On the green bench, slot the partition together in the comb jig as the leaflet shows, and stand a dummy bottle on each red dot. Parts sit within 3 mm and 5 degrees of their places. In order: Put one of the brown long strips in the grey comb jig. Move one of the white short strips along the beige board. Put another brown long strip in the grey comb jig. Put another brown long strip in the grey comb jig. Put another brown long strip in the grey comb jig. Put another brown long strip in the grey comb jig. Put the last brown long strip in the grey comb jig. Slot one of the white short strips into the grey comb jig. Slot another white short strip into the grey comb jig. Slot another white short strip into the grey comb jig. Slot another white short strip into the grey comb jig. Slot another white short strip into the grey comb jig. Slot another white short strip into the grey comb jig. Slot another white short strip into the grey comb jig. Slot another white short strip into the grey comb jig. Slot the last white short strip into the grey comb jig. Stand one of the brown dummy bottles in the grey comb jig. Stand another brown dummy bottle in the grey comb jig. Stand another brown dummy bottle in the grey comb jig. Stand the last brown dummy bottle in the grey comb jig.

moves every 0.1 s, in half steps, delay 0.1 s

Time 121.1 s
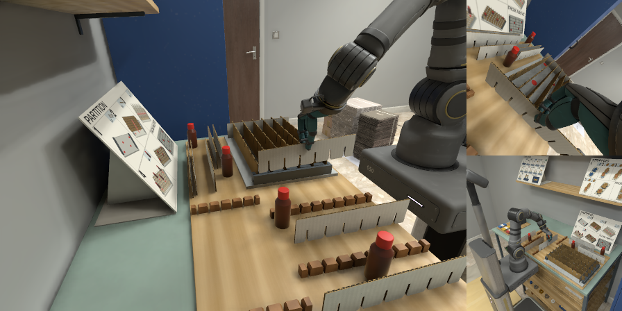C526 R542564394500600498476502597000t513533604i517544604m503544603e613479401

R470488627
R470488627498502501500
R469488630
R469488630
R471488629
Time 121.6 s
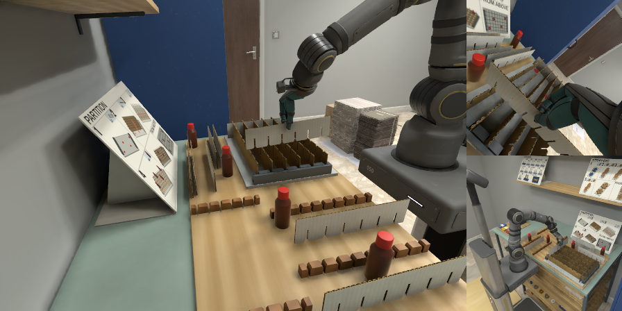C526 R535561423500600497477503597000t513533604i517544604m503544603e614479404

R470488627500502500500
R470488627498502501500
R470488627
R470488627
R470490627
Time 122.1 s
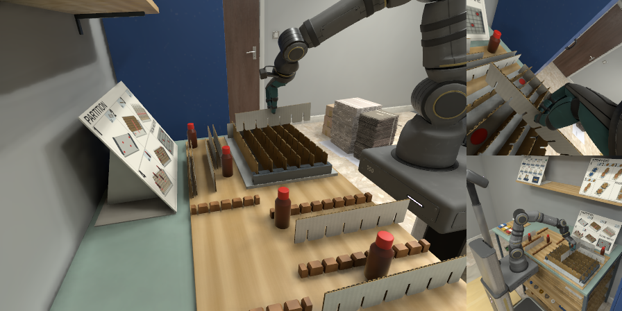C526 R529558452501600495478505598000t513533604i517544604m503544603e607481410

R468496624498502501500
R471506616e454530553
R479522581
R488534545
R493528514
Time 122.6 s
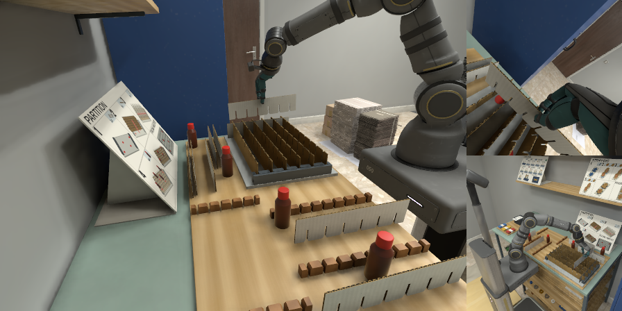C526 R524559479501600494479506598000t513533604i517544604m503544603e597487420

hold
hold
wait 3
R499500498
hold
R499500498
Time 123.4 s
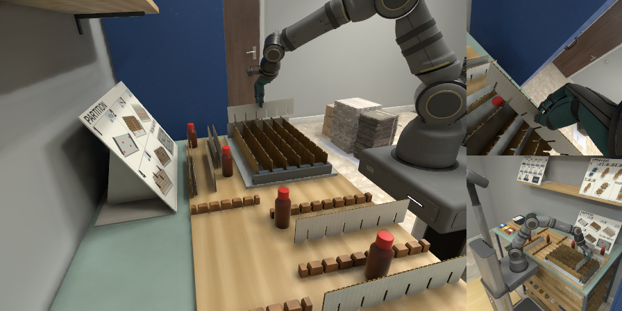C526 R523562480500600494479505598000t513533604i517544604m503544603e595488421

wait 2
R500508500499498503500
R502516499
R502520499498498505500
R500522500498498505500
R500526500
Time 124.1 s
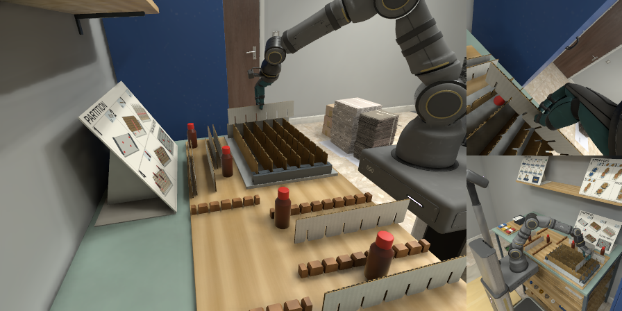C526 R523564480498600494478506597000t513533604i517544604m503544603e595488421

R500532500
R500538500
R500540500
R498536501
R500532500
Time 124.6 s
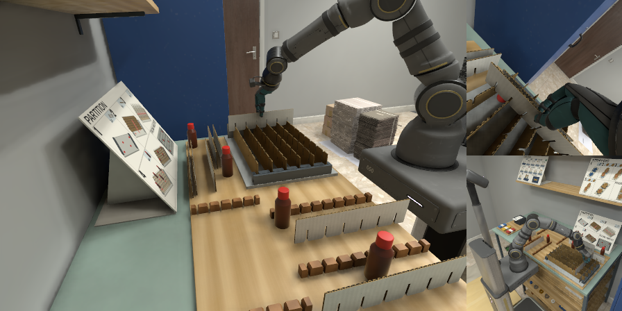C526 R523572480497600493477506597000t513533604i517544604m503544603e593489422

R500536500
R500540500
R497536499
R500528500
R500514500
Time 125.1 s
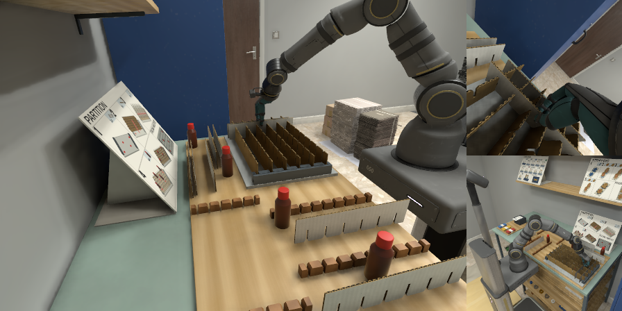C526 R523580480497600493477506597000t513533604i517544604m503544603e590491423

R500506500
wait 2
Rt500501500i501500500m500500501
Rt501500500i500499500m500499500
Rt500499500i500501500m500501500
Rt500499500i499501500m500502500
R500494500t500499500i500502500m500503500
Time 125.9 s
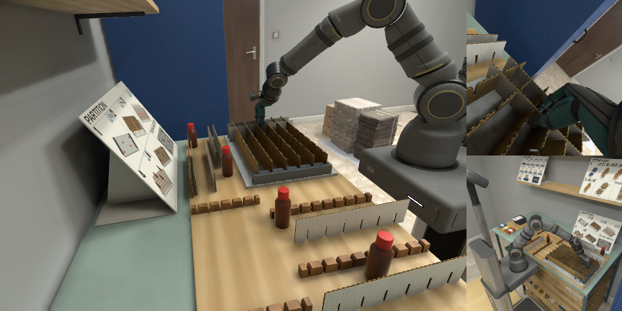C526 R523582480497600493477506597002t513531605i518545605m503545603e589492423

R499482498t500498500i500503500m500503500
R502452490i500503500m500501500
R506428475t500497499i500503500m500502500
R515426444i500503500m500503501
R524444411t500498500m500503502
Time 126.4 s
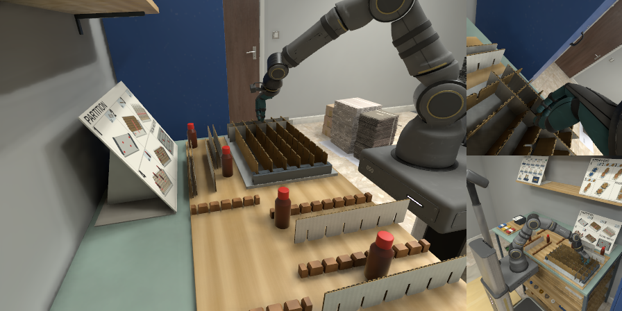C526 R524573478496600493477506597008t513528604i517549605m503548603e593489421

R531470388502498499500i500502501m501503502
R533490378
R534504375
R534508375501500497500
R535508374
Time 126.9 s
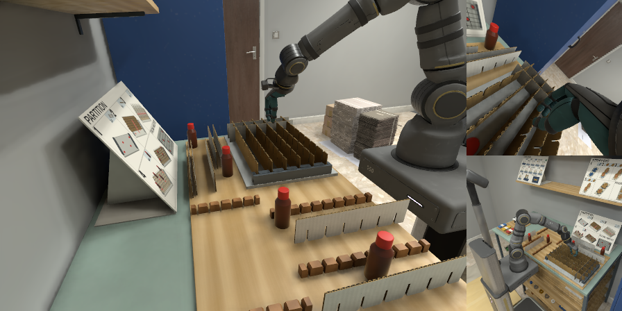C526 R530568452496600495476504597012t512527604i518551606m504551605e605482411

R535508374501500497500
R534508375501500497500
R534508375
R534508375501498497500
R535508374
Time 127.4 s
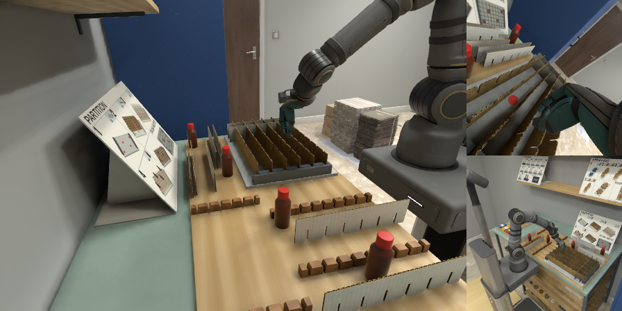C526 R538570424498600496476503597012t512527604i517551606m504551605e613479405

R534508373501498497500
R533508374501500497500
R534508375501500497500
R534508375501500497500
R534508375
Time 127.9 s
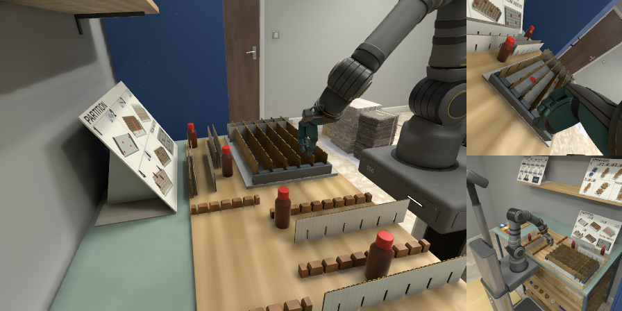C526 R546571396498600498475502597012t512527604i517551606m504551605e614479401

R534508375501498497500
R534508375e455516471
R534506375
R533506378502500499500
R532508385
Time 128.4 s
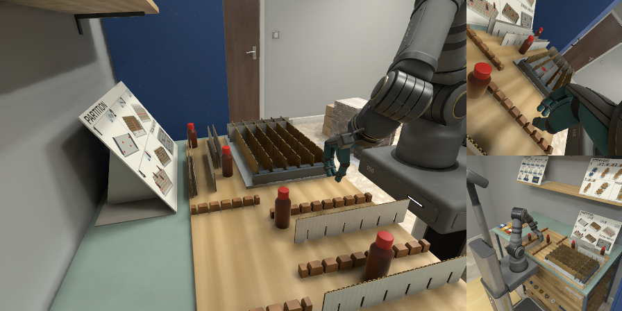C526 R553573367499600499475501597012t512527604i517551606m504551605e606482394

R523518414
R514524447
R505520478
hold
hold
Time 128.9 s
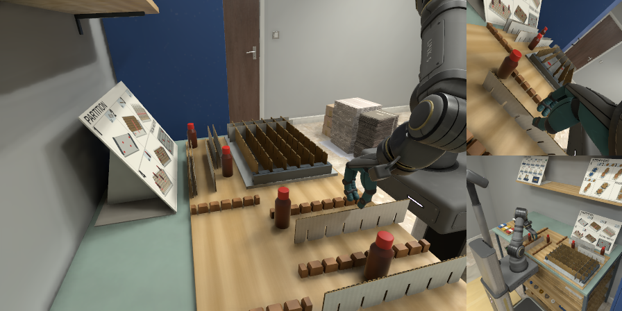C526 R558577352500600500475500597012t512527604i517551606m504551605e597487386

R499500503
hold
hold
hold
R499498503
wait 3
R497508504
R498518505
R498526505501500497500
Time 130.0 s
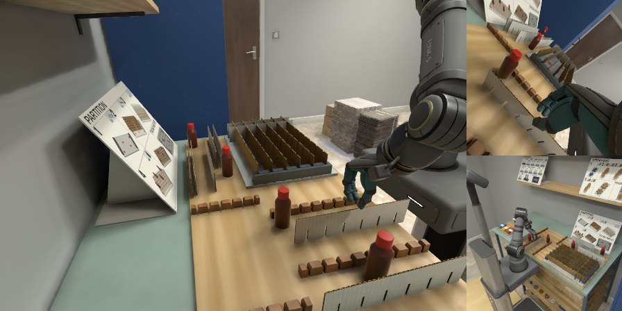C526 R558577352500600500475500597012t512527604i517551606m504551605e597487386

R499530503
R499528503
R499524503
R501514502
R500506500
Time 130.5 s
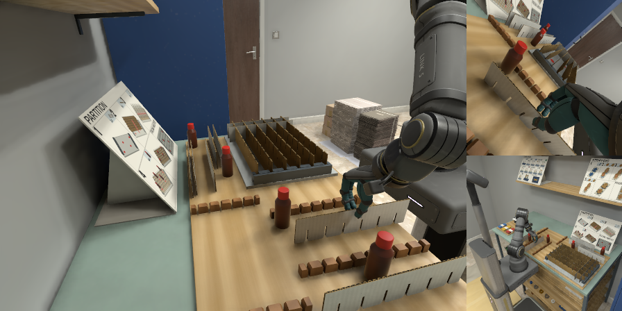C526 R558583353501600500475500597012t512527604i517551606m504551605e594489384

hold
hold
hold
Rt501508500i500492499m500492499
hold
hold
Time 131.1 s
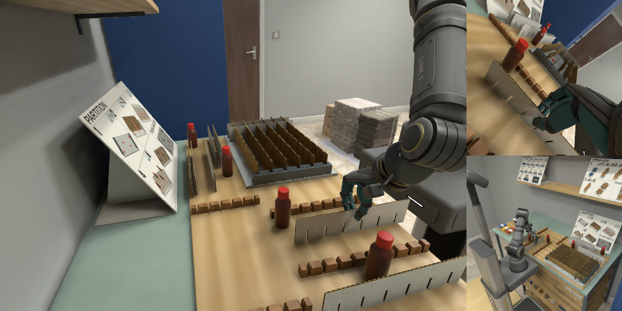C526 R558584353501600500475500597012t512527605i517551606m504551605e594490384

Rt500504499i500497499m500498499
Rt500506498i500496498m500498498
Rt500508496i500495497m500497497
Rt501509495i500494496
Rt501511495i499493496m500496497
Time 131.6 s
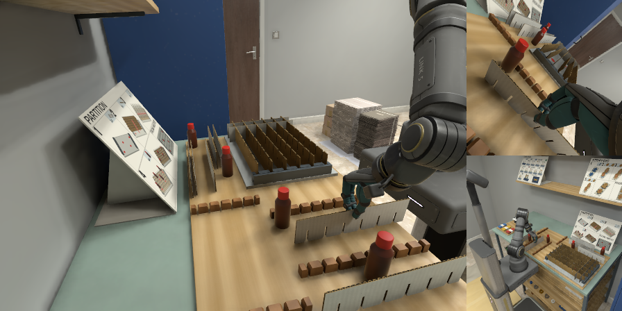C526 R558584353501600500475500597000t513533604i518545604m504545604e594490384

Rt501512495i499493497m500496498
Rt501514496i499493498m500495499
hold
hold
hold
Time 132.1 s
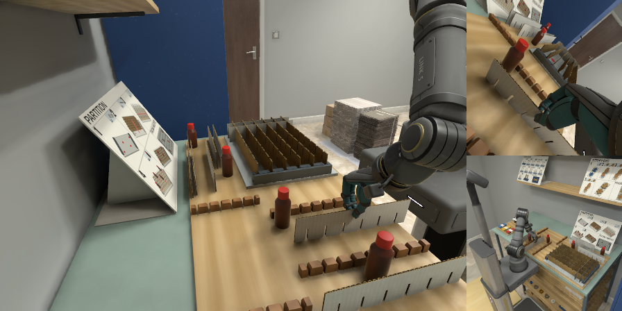C526 R558584353501600500475500597000t513533604i518545604m503544604e594490384

R499480503
R499456503
R499426503
R499406503
R495396509
